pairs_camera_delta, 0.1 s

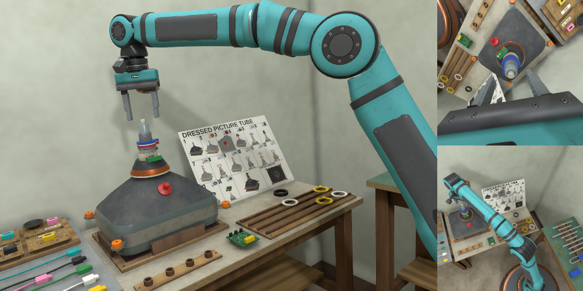R -213 -87 928, 10 97 22, -99 10 3, 65. Camera 433, -10 -97 -20

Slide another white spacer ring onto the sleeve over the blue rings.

position x=+19 y=-36 z=-2 rotation rx=-0.4 ry=-3.9 rz=-0.9
